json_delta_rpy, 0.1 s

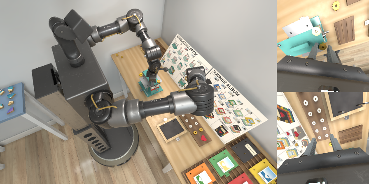R 571 -257 154, 0 0 -100, -99 12 0, 46. L 453 -17 157, 0 -1 -100, -56 -83 0, 31. Base. Camera 97 -557 1027, 22 50 -84, 89 -45 -4

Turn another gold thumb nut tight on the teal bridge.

{"left": {"position": {"x": 0.6, "y": -0.5, "z": 0.1}, "rotation": {"roll": -0.1, "pitch": 0.5, "yaw": 12.4}}}
